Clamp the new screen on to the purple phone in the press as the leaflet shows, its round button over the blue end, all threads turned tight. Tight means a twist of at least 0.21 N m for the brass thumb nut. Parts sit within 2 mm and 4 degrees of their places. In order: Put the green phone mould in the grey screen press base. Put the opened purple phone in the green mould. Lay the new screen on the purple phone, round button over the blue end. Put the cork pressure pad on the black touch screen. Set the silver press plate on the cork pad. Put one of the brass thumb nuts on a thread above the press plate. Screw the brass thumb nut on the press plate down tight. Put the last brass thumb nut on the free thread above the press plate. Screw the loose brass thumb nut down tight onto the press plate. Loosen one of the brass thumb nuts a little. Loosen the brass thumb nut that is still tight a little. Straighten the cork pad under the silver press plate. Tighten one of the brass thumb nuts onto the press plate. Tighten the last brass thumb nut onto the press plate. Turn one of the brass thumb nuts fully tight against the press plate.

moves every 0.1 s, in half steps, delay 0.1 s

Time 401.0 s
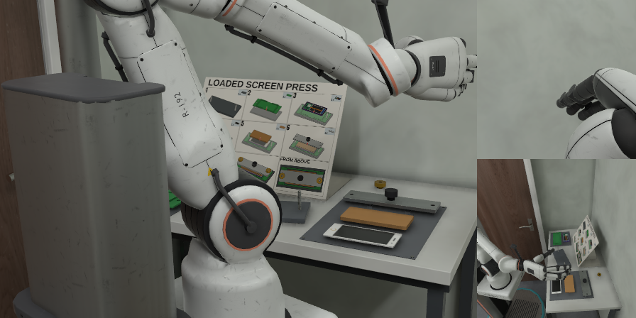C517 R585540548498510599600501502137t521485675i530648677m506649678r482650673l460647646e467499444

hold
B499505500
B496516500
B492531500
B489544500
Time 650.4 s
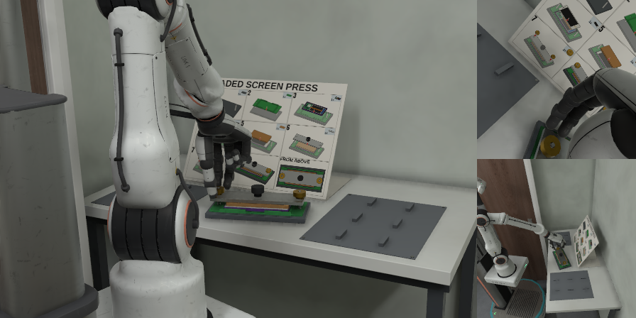C517 R486618595501600500531500595045t521534677i533599678m509600678r486557594l470556585e466503474

Rt500505500i500495500m500494499
Rt500505500m500494500
Rt500504500i500495500m500495500
Rt500504500i500495500m500495500
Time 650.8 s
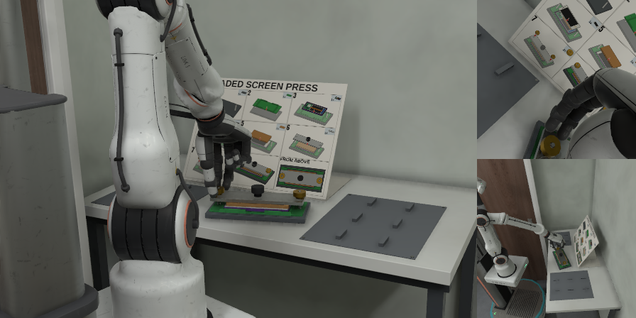C517 R486618595501600500531500595035t522539677i533595678m509594678r486557594l470556585e466503474

Rt500504500i500495500m500495500
Rt500504500i500495500m500495500
Rt500504500i500495500m500495500
Rt500504500i500495500m500500499
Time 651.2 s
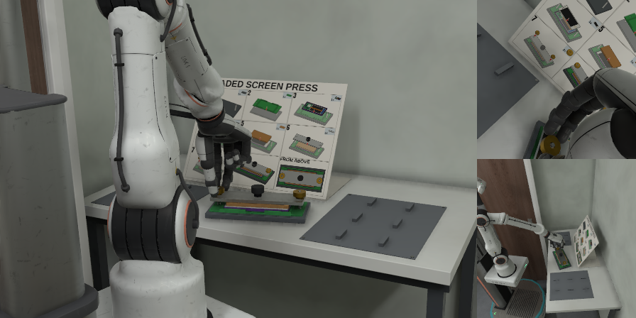C517 R486618595501600500531500595024t522543677i533588678m509588678r486557594l470556585e466503474

Rt499500500i500499500m500499500
Rt500505499i500498499m500497499r500500499l500500499
Rt500509497i499497498m500494498r500500496l501500496
hold
R501500498500490500500i499496499m499494498r500500496l501501496
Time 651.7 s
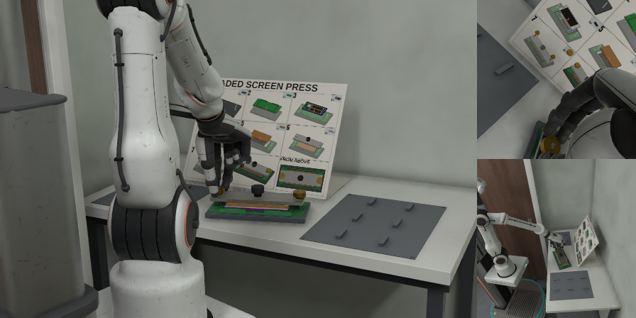C517 R486618595501600500531500595021t522545676i534587678m509587678r486557591l470556582e466503474

R503498499500480500500t501508498r500500496l501501496
R503498499500474500500t501509498i500495499r500501496
R501498498502472501500t500510498m500494498r500501496l501501497
R503498499502474501500t499511497i499494499r500501496l500501497
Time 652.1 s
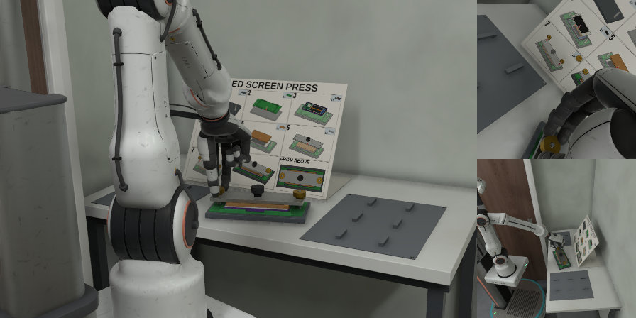C517 R486618595501600500513500599020t523545676i534586678m508586678r486557586l470557577e466503474

R503500499499474502500t499512497m500493498r500501496l500501497
R503500499499470502500r500501496l500501497
R503500499499468502500i499495498l500501497
R503500499499464502500r499502498
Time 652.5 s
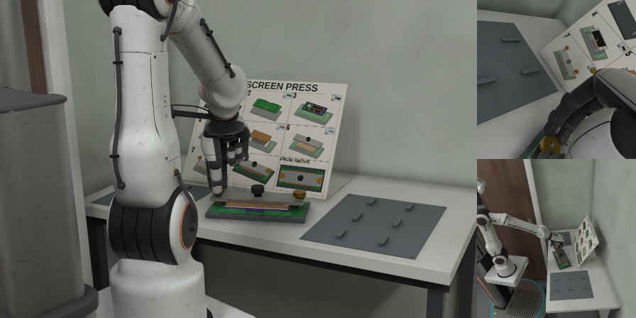C517 R486618595501600500491500600020t523545676i534586678m508586678r486558581l469559573e467503477

R503500499501462503500
R503500499502462501500
R503500499500462500500t498512497r500502499
R502500501499462502500
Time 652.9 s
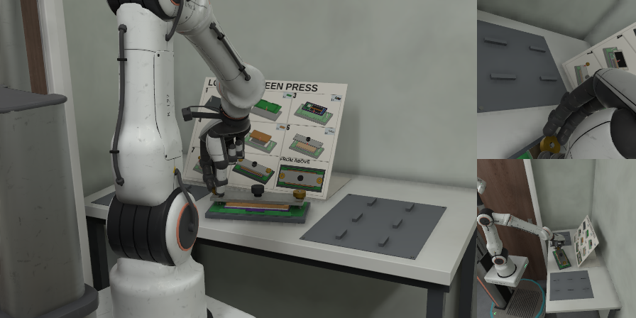C517 R486618595501600500462500593020t523545676i534586678m508586678r486560580l469559572e470503483

R502500501499460502500
R503500499499460502500
R503500499499460502500
R502500501499462502500
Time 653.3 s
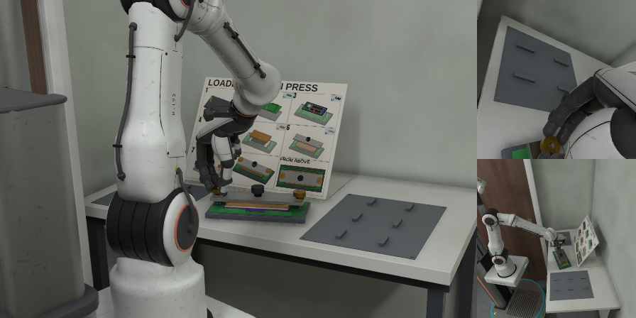C517 R486618595500600500436499577020t523545677i534586678m508586678r486561580l469559572e474505490

R502500501497462501500
R502500501497462501500
R502500501499460502500
R502500501499462502500
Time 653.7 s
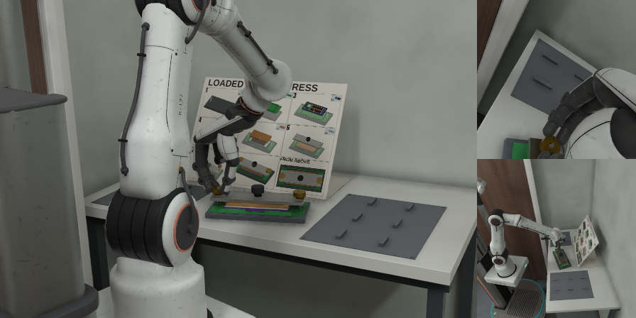C517 R486618595499600500416499555020t523545677i534585678m508585678r486561580l469559572e478507499

R502500501497462501500
R502500501498460499500
R502500501498460499500t497512497m500495498
R500500500498462499500
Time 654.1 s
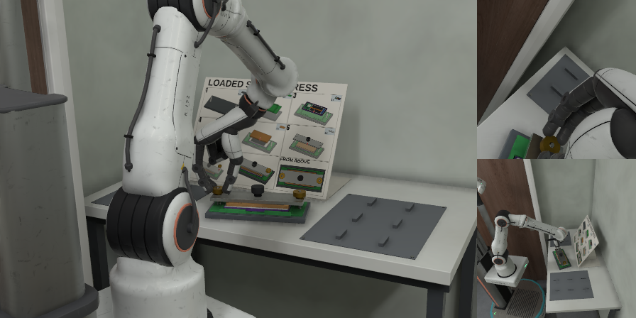C517 R486618595499600500404499528020t523545677i534586678m508586678r486561580l469559572e481510507

R500500500499462502500
R502500501499474502500
Rt497510497i499496499m500495498
Rt499504499i500498500m500498499
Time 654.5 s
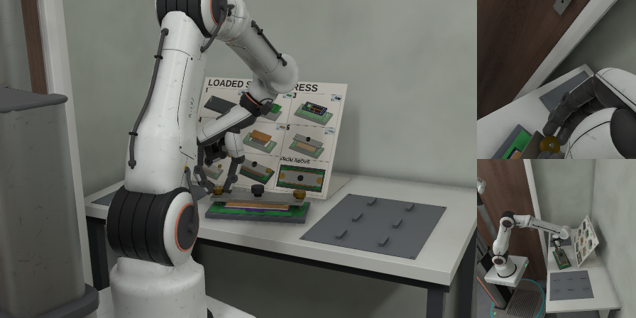C517 R487618595498600500400499509020t523545677i534586678m509586678r486561580l469559572e483513511

Rt500499500i500500499m500501500
R500500500t500498500i500501500
Rt500498500i500502500m500502500
Rt500498500i500502500m500502500
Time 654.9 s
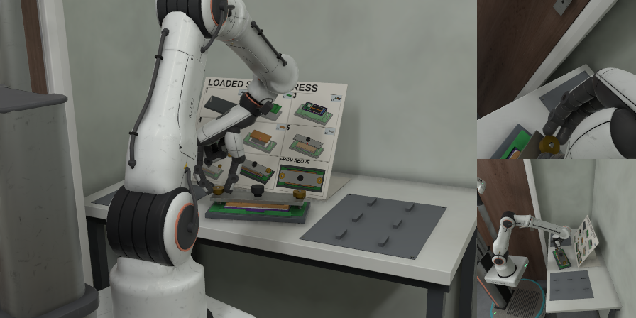C517 R487618595498600499400499509024t523543677i534587678m509587678r486561580l469559572e483513512

Rt500496500i500504500m500505500r500500501l500500501
Rt499491500i499511500m500511500r500500504l501497504
Rr500496508l501497508
Rr500498505l501498505
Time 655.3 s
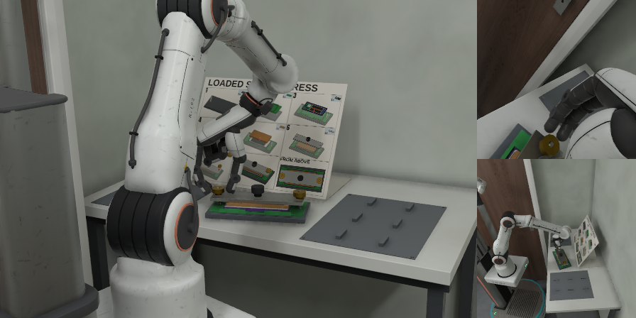C517 R487618595499600499400499509039t522536677i534596678m509596678r486561583l469557575e483513512

Rr500496506
Rr500498505l500500502
hold
Rr500500503l500500502
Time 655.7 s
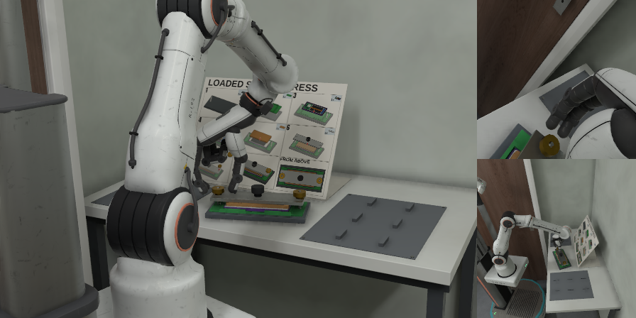C517 R487618595499600499400499509045t522533677i533599678m509599678r486556591l469556580e483513512

Rr500501502l501500502
Rt500501500r500501502l501500502
Rl501500503
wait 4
R499498496
hold
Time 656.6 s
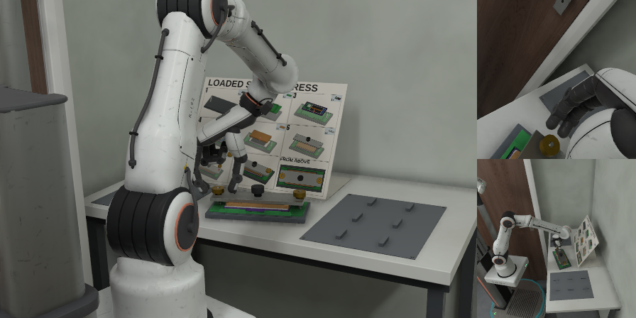C517 R487618595499600499400499509044t522534677i533599678m509599678r486557594l470556584e483513512

hold
hold
R503480497t499496500i500504500m500504500
R509464497500502500500t499490500i500509500m500510500
R516466495500514500500t500485500i500514500m500515500
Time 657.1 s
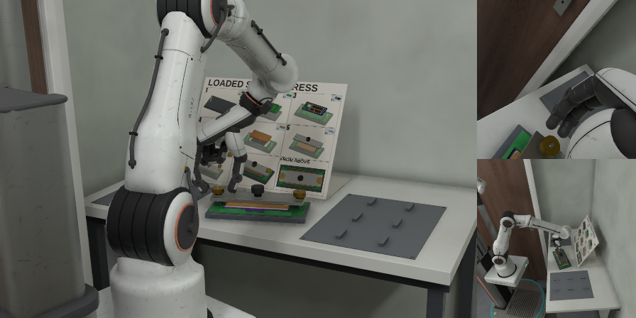C517 R487616595499600499400499509046t522533677i533600678m509600678r486557594l470556584e483512511

R520478492500526500500t500487500i500513500m500513500
R520486492500532500500
R517490493500534500500
R515492494500536500500
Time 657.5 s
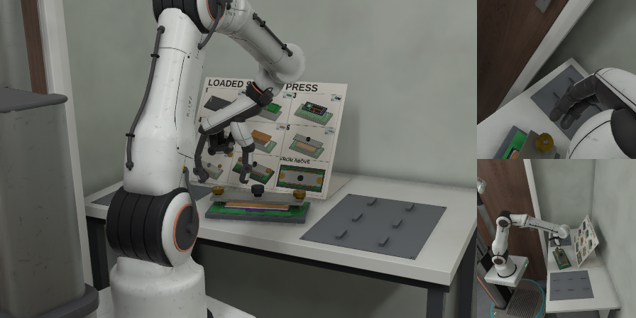C517 R491611594499600499403499526077t521518677i533616678m509616678r486557594l470556584e482510506

R515494494503536499500
R517494493503538499500
R517494493503538499500
R517496493503536499500
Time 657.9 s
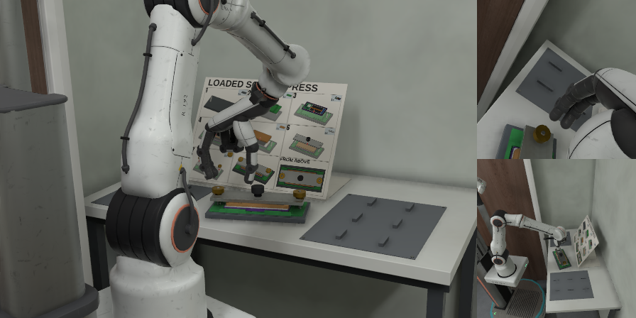C517 R494610594498600499415499552079t521517677i533616678m509616678r486557594l470556584e480507498

R517498493501536498500
R517498493500536500500
R517496493502536501500
R517496493503536499500
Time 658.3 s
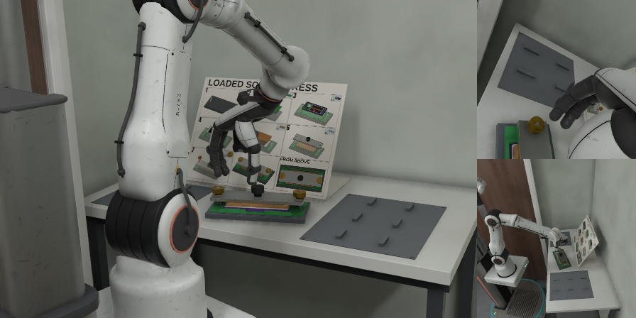C517 R498610593498600499433499574079t521517677i533616678m509616678r486557594l470556584e477505491

R515498492501536498500
R515500494501536498500
R516500495501536498500
R515500494501536498500
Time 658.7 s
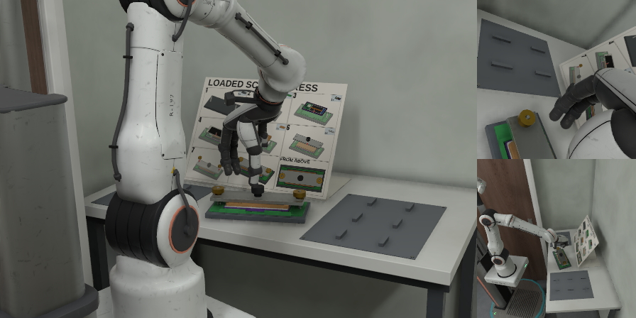C517 R502610592498600500460499592079t521517677i533616678m509616678r486557594l470556584e472503483

R515502494501536496500
R515502494501536496500
R515502494501536498500
R515504494501536498500
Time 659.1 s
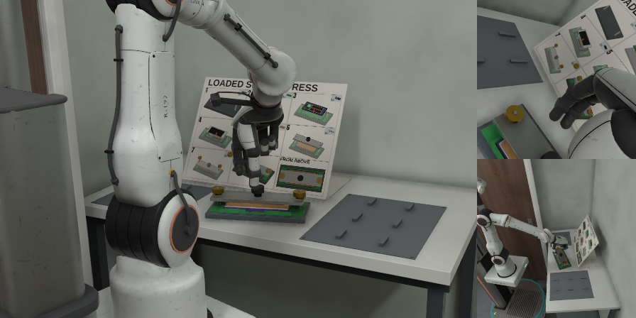C517 R505611591499600501484499599079t521517677i533616678m509616678r486557594l470556584e469503479

R513508494501536498500
R513512494501536498500
R515516494501532498500
R512522496501520498500
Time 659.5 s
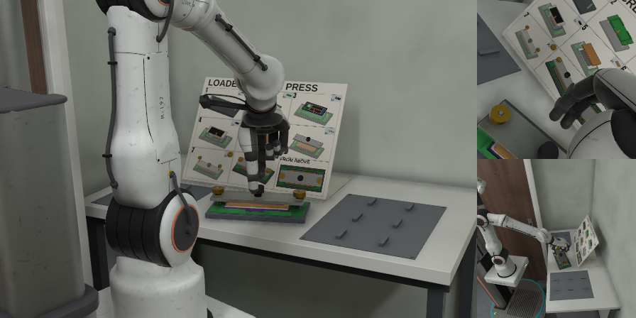C517 R508613590499600501516499599079t521517677i533617678m509616678r486557594l470556584e467503475

R509528497499508497500
R505520497
hold
hold
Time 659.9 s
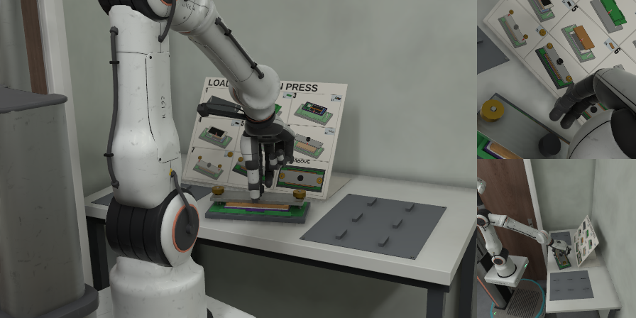C517 R510618590500600501522499598079t521517677i533616678m509616678r486557594l470556584e467503476

R501510498
R501520498
R501520498
R500514500
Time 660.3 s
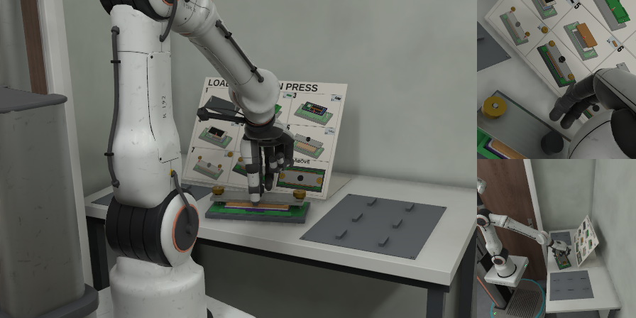C517 R510620590500600501522499598079t521517677i533617678m509616678r486557594l470556584e468503477

R500512500
R501510498
R501506498
R501504498
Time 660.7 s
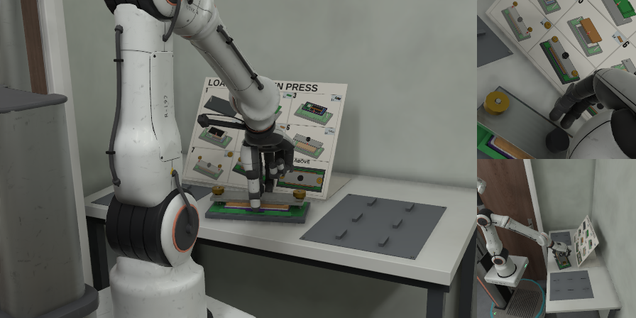C517 R510623590500600501522499598079t521517677i533616678m509616678r486557594l470556584e469503479

hold
hold
hold
Rt500507500i500495500m500495500
hold
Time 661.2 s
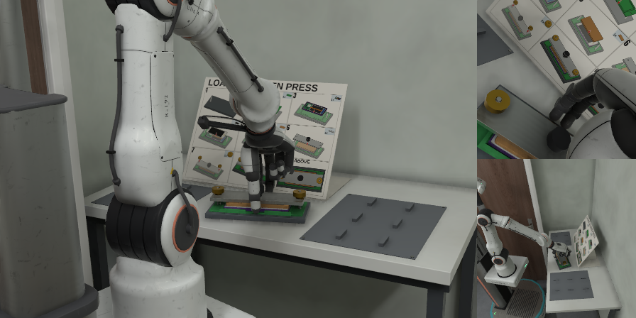C517 R510624590500600501522499598078t521517677i533616678m509616678r486557594l470556584e469503480

Rt500507500i500495500m500494500
Rt500499500i500495500m500494500
Ri500495500m500494499
Rt500500499i501500500m500499499
